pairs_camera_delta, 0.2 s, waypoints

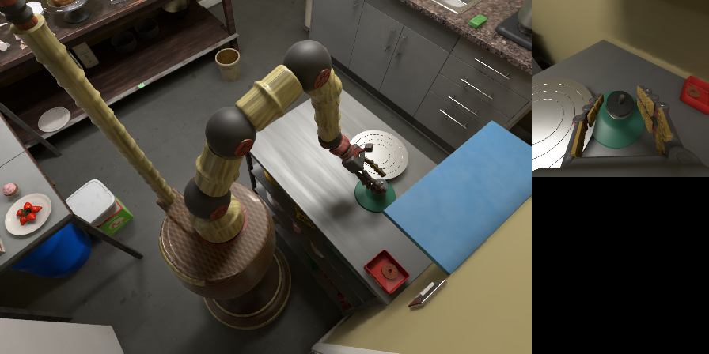R 436 16 1142, 76 56 32, -32 76 -57, 69. Base. Camera 1146, -6 -47 -88

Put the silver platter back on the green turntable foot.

position x=-6 y=-18 z=-13 rotation rx=-1.6 ry=-0.2 rz=-0.4 | base forward=+0 left=+0 turn_left=+0.0
